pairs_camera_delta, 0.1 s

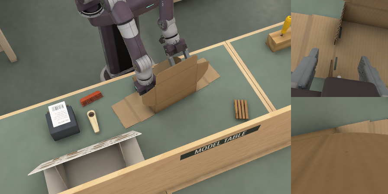R 17 7 1527, 14 64 75, -87 45 -22, 0. L 173 -151 1618, 35 86 37, -86 46 -23, 70. Base. Camera 1380, -4 -53 -85

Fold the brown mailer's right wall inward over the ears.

R: position x=+0 y=+2 z=+5 rotation rx=+0.3 ry=-0.2 rz=+0.1 | L: position x=+4 y=+23 z=+34 rotation rx=-0.5 ry=-0.3 rz=-0.7
